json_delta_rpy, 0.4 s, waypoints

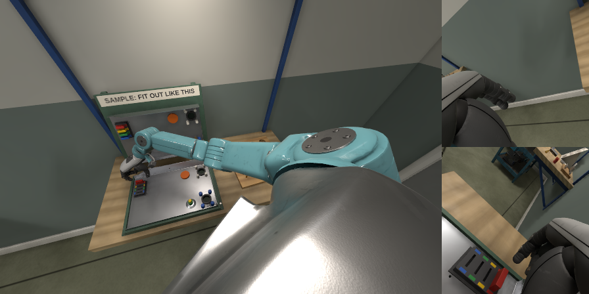R 584 -98 79, 0 0 -100, 57 82 0, 35, tips 14 13 124, 15 82 125, 6 43 74. L 363 302 254, 0 0 -100, -100 0 0, 96, tips 15 12 123, 21 -106 124, 4 -106 125. Base. Head -50 46. Camera 85 -61 633, 45 -53 -72, -76 -65 0

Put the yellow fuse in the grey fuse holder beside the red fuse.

{"right": {"position": {"x": -108.7, "y": -118.1, "z": 6.9}, "rotation": {"roll": 0.0, "pitch": 0.1, "yaw": 0.6}, "grip": 0.28, "thumb": {"thumb_x": 1.1, "thumb_y": 5.0, "thumb_z": 0.6}, "index": {"index_x": 0.4, "index_y": -6.5, "index_z": 0.5}, "middle": {"middle_x": 0.0, "middle_y": -0.1, "middle_z": 0.0}}, "left": {"position": {"x": -0.7, "y": -0.2, "z": 0.1}}, "base": {"forward": 0.1, "left": 0.0, "turn_left": 0.0}}
